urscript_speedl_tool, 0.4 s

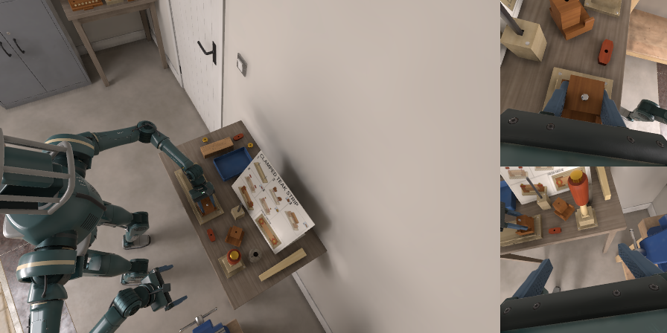R -156 1104 86, 53 79 32, 52 0 -86, 110. L -74 1319 448, 30 81 -51, -87 0 -50, 48. Base. Camera 2189, 9 88 46, 99 -10 0

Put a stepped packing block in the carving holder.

speedl(in_tool([0.000, 0.000, 0.000, 0.00, 0.00, 0.00]), a=5) # right
rq_move(0) # right
speedl(in_tool([-0.017, 0.000, 0.024, 0.00, 0.00, 0.00]), a=5) # left
rq_move(168) # left
set_base([0.000, 0.000, 0.000])
